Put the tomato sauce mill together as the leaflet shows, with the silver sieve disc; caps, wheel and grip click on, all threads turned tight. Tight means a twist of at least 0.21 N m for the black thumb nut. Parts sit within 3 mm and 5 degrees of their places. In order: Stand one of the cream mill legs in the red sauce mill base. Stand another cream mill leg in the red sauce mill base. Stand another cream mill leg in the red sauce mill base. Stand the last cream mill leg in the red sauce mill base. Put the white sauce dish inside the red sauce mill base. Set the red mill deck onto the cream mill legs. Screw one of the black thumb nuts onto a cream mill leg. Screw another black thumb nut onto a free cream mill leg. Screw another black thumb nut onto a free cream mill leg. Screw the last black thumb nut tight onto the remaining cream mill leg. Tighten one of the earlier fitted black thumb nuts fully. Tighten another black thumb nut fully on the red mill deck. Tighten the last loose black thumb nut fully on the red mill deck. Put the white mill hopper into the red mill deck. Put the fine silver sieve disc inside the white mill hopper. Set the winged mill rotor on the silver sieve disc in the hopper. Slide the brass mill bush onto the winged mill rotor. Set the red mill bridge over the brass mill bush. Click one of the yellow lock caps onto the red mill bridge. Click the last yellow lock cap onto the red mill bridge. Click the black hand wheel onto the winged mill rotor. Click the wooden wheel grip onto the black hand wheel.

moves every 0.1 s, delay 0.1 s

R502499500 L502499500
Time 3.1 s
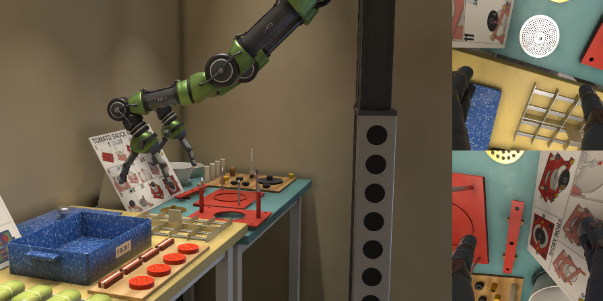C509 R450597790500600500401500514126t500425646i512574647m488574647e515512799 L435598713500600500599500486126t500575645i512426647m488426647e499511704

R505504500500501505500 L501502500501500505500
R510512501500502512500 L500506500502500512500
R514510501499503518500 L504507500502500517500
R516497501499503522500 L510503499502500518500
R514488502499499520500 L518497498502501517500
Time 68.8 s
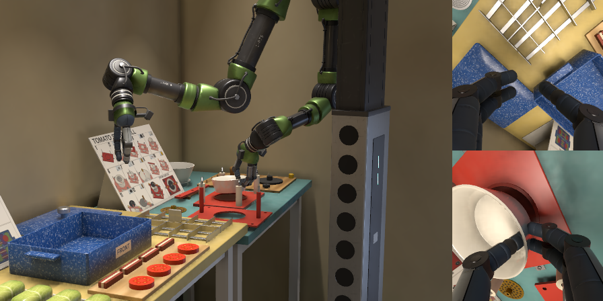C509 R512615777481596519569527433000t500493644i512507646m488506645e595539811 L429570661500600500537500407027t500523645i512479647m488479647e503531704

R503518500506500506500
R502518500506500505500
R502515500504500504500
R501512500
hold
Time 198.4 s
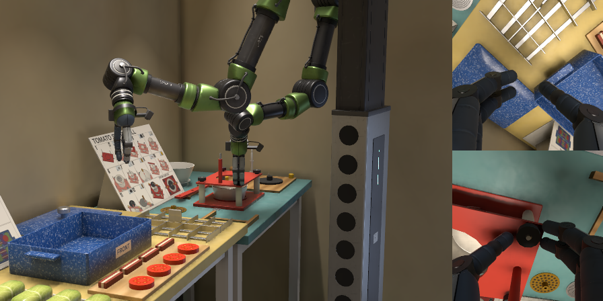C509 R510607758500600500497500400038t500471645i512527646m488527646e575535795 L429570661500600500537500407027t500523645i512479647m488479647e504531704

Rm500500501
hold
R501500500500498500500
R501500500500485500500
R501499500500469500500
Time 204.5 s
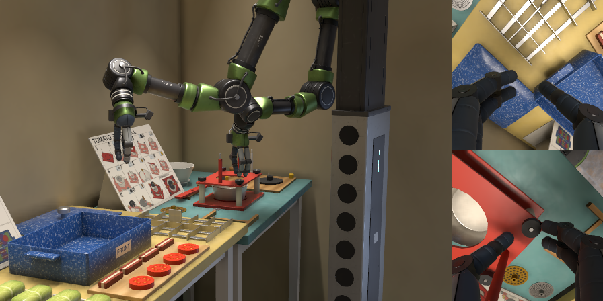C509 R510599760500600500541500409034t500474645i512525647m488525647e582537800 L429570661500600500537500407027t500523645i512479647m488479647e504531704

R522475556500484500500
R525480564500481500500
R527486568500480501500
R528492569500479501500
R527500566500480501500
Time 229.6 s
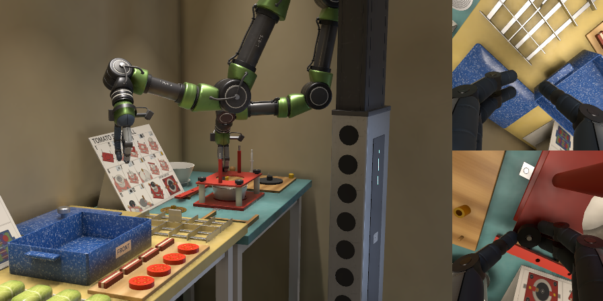C509 R494607817499600500517500401023t500479646i512520647m488518647e582538809 L429570661500600500537500407027t500523645i512479647m488479647e503531704

Rt500508497i500494498m500495498
Rt500521491i500484494m500487494
Rt500531484i500475490m500478490
R501500501500504500500t500533482i500473488m500476488
R501500501500523500500m500476489
R502500500500545500500t500531483
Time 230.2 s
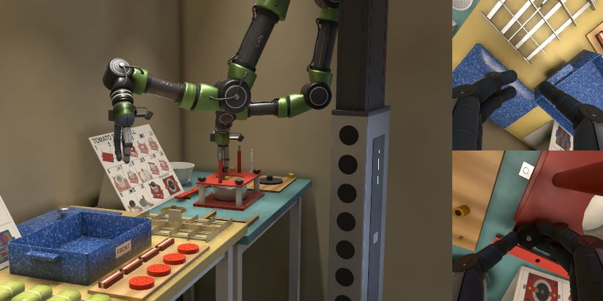C509 R494608817500600499515500401018t500482644i512519646m488516646e581538809 L429570662500600500537500407027t500523645i512479647m488479647e503531704

R502500500500562500500
R503500500500567500500
R505499500501551499500i500474489m500483492
R503499500501531500500
Rm500478490
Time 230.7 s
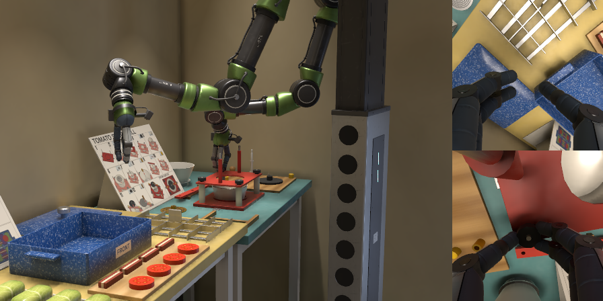C509 R494608817499600499450499414017t500482644i512517646m488515645e571535809 L429570662500600500537500407027t500523645i512479647m488479647e504531704

hold
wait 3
Rt500516494i500487496m500488496
Rt500501500i500499500m500499500
Rt500499500i500501500m500501500
Rt500497500i500503500m500502500
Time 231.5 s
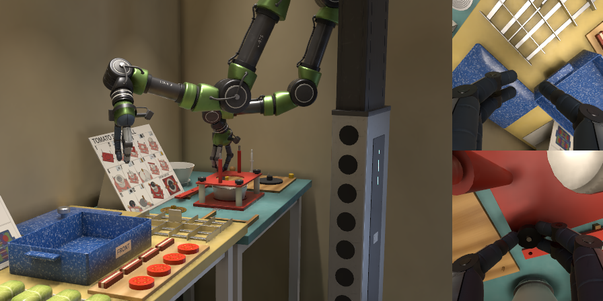C509 R495608817499600500441499420019t500481645i512518646m488517646e569535809 L429570661500600500537500407027t500523645i512479647m488479647e504531704

Rt500497500i500504500m500503500
Rt500495500i500505500m500506500
Rt500495500i500505500m500506500
Rt500497500i500505500
Ri500504500
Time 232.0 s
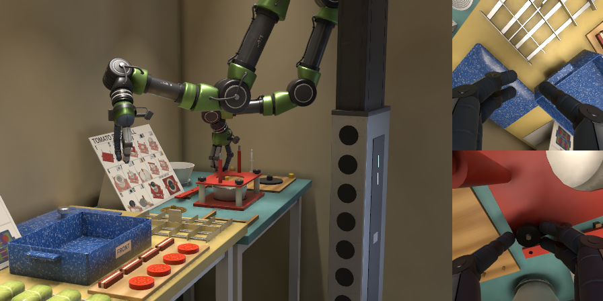C509 R494608818499600500440500420032t500475645i512524646m488524646e569535809 L429570662500600500537500407027t500523645i512479647m488479647e504531704

hold
Ri500502501
R502499500t500499501i500500501
R501499500500496500500m500501501
R501499500500489500500i500499500
R501498500500482500500
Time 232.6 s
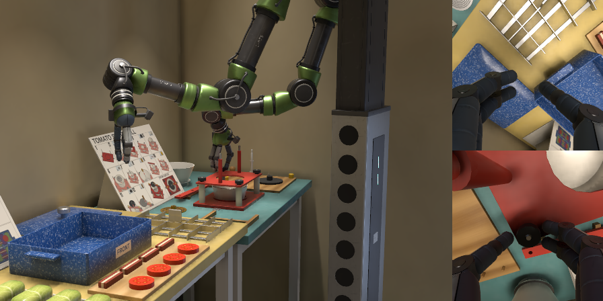C509 R494607817499600500443500418035t500473646i512526647m488525647e569535809 L429570662500600500537500407027t500523645i512479647m488479647e504531704

R502498500500477500500
R501497500500476500500i500499500
R502498500500475500500
R501493500500480500500
R501485500500487500500
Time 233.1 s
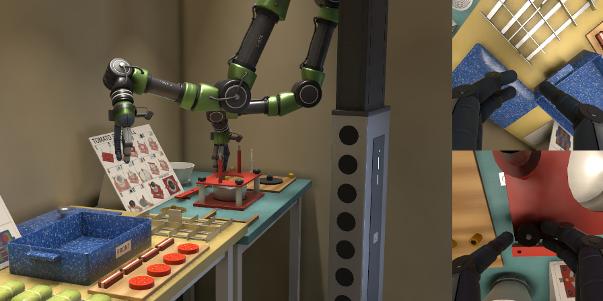C509 R494607817500600500471499404035t500473646i512525647m488526647e574536809 L429570661500600500537500407027t500523645i512479647m488479647e504531704

R498481502t500503499i500498499m500497499
R492482506t500509497i500494498m500493498
R482488512t500504499i500498499m500497499
R470494518t500509498i500493499m500493499
R464500522501498500500t500500501i500500501m500500501
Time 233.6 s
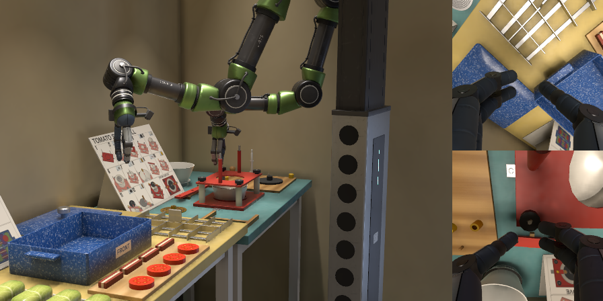C509 R489601820500600499476499403024t500480644i512521645m488521646e571536809 L429570661500600500537500407027t500523645i512479647m488479647e504531704

R462503523503495500500t500506498i500495499m500495499
R467504520505490500500t500495502i500503501m500503501
R474504516508485499500
R480503512510481499500
R483502510511479500500
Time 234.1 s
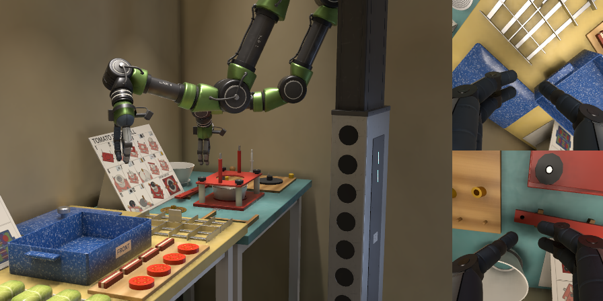C509 R476603828501600507490507401026t500478646i512521646m488521646e559531810 L429570662500600500537500407027t500523645i512479647m488479647e504531704

R485503508511478501500t500499500
R486503508511478501500
R487503508511477502500
R487503508511477502500
R488503508510478503500
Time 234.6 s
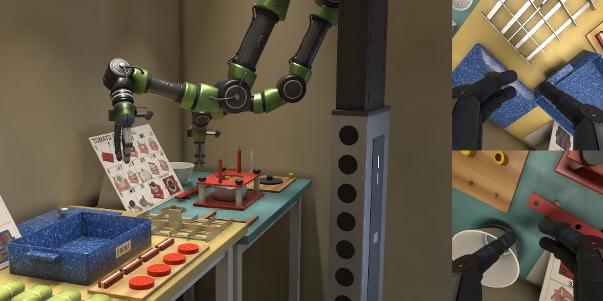C509 R469604831495598521521522405028t500477646i512522646m488522647e560532808 L429570662500600500537500407027t500523645i512479647m488479647e504531704

R488503508510478503500
R487503508510478504500
R486503509510478505500
R485504510510479506500
R485504511509480506500
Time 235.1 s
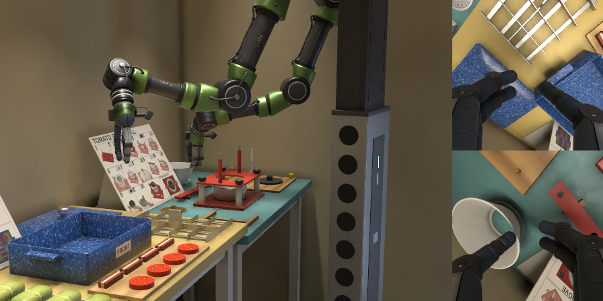C509 R463605835482593531546536419028t500477646i512522646m488522647e564533809 L429570661500600500537500407027t500523645i512479647m488479647e504531704

R487503509506484505500
R492502506
hold
R500500501
hold
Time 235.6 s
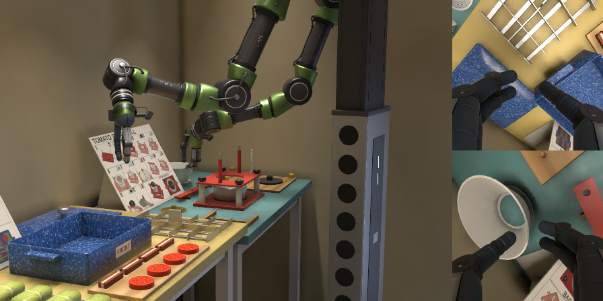C509 R459606837474591533556542428028t500477646i512522646m488522647e565534810 L429570662500600500537500407027t500523645i512479647m488479647e504531704

hold
hold
hold
R501498501
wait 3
R500506502501500500500
R498513504
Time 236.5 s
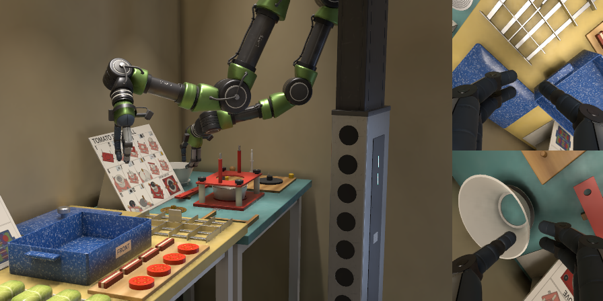C509 R459606837474591533555542428028t500477646i512522646m488522647e565534810 L429570662500600500537500407027t500523645i512479647m488479647e504531704

R497518506
R496518507
R497517507
R497516506t500504500i500497500m500496500
R497515506t500505500i500496500m500495500
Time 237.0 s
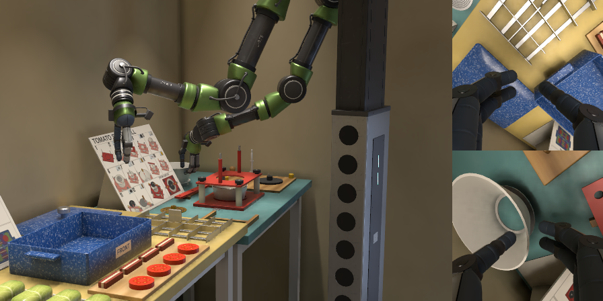C509 R457614840474590534556543429027t500477646i512522646m488521647e559531810 L429570662500600500537500407027t500523645i512479647m488479647e504531704

R497513505
R498508504t500503499i500498500m500498499
Rt500508497i500494498m500494498
R501501501t500501500i500499500m500499500
Rt500502501i500497501m500497501
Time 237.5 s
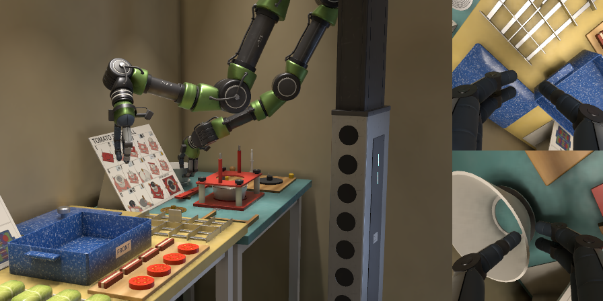C509 R456617841474590534556543429014t500485644i512516646m488515646e555529810 L429570662500600500537500407027t500523645i512479647m488479647e504531704

Rt500501501i500498501m500498501
Rt500503501i500496501m500496501
Rt500504500i500495500m500495500
Rt500504500i500495500m500495500
Rt500505500i500494500m500494500
Rt500505500i500495500m500495500
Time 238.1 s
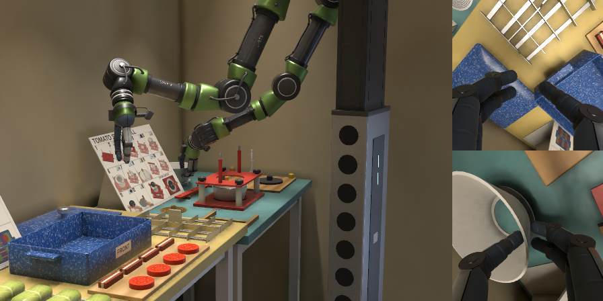C509 R456618841474590534556543429004t500489645i512511647m488510647e554529810 L429570662500600500537500407027t500523645i512479647m488479647e504531704

Rt500505500i500495500m500495500
Rt500505498i500495498m500495498
Rt500517490i500486493m500486492
Rt500528481i500478487m500477486
Rt500530479i500476486m500475485
hold
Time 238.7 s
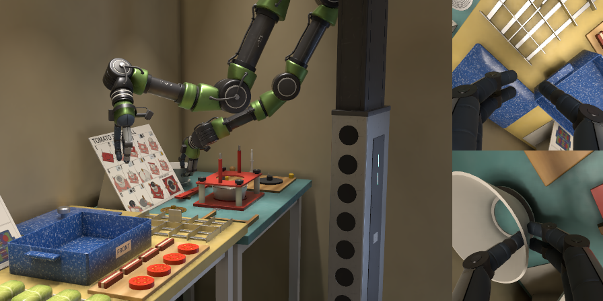C509 R456618841474590534556543429000t500493644i512507646m488506646e554529810 L429570662500600500537500407027t500523645i512479647m488479647e504531704

Rt500528481
R501498500500500500500
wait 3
R502488500
R503476499
R509465493
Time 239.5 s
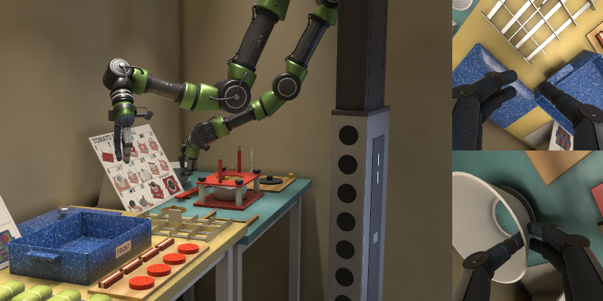C509 R456615841474591534556542428000t500493644i512507646m488506646e557530810 L429570662500600500537500407027t500523645i512479647m488479647e504531704

R515458484
R526458471
R534459460
R541463452
R544467448
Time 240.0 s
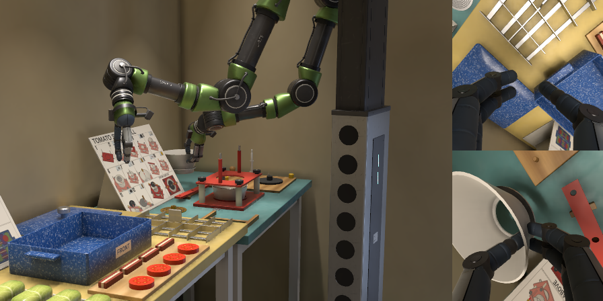C509 R464601832474591534556542429000t500493644i512507646m488506646e570535809 L429570662500600500537500407027t500523645i512479647m488479647e504531704

R546471446
R547475445
R548478444
R549480443
R549483443
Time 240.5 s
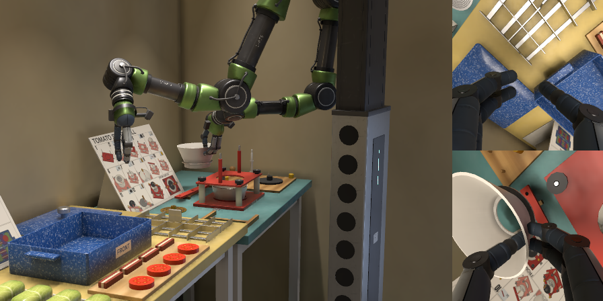C509 R482590810474591534556543429000t500493644i512507646m488506646e586538808 L429570662500600500537500407027t500523645i512479647m488479647e504531704

R549485442
R549489442
R549493442
R547499445
R542505450
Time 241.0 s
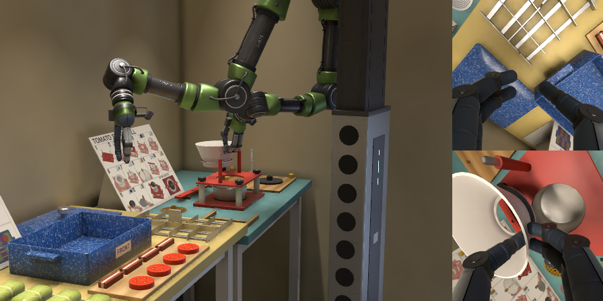C509 R504585785474590534556543429000t500493644i512507646m488506646e594539810 L429570661500600500537500407027t500523645i512479647m488479647e503531704

R532512462
R522516474
R512513486
hold
R503503498
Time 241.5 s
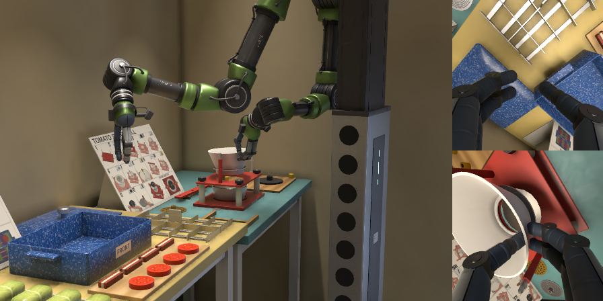C509 R512590774474590534556543429000t500493644i512507646m488506646e593539808 L429570661500600500537500407027t500523645i512479647m488479647e503531704

hold
hold
hold
R502505499501500502500
R503511498502500503500
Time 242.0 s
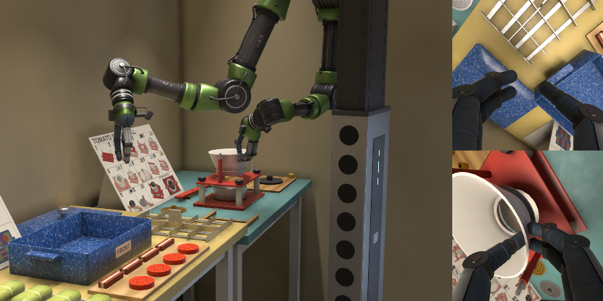C509 R512590774474591534556542429000t500493644i512507646m488506646e593539808 L429570662500600500537500407027t500523645i512479647m488479647e503531704

R503514498
R503513498t500528482i500476486
R502512499
R502512500
R501509500
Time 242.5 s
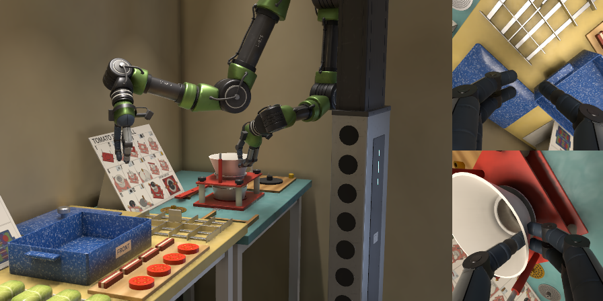C509 R513596773472589535555545429000t500493644i512507646m488506646e592539807 L429570661500600500537500407027t500523645i512479647m488479647e503531704

hold
R501501500
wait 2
R502501501
R501503500t500521488i500481490m500481490
Rt500508496i500493497m500493497
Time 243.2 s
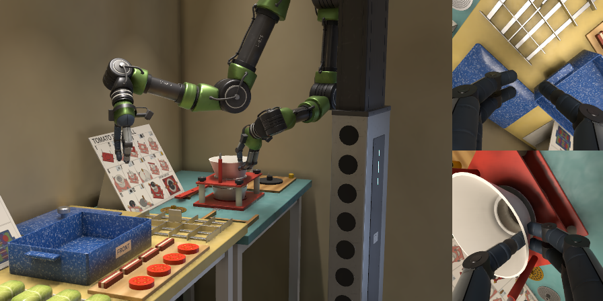C509 R513598773472589535555545429000t500493644i512507646m488506646e592538807 L429570662500600500537500407027t500523645i512479647m488479647e503531704

R501501500t500499500i500501500m500501500
Rt500498500i500502500m500502500
Rt500497500i500503500m500503500
Rt500497500i500504500m500504500
Rt500489500i500511500m500511500
hold
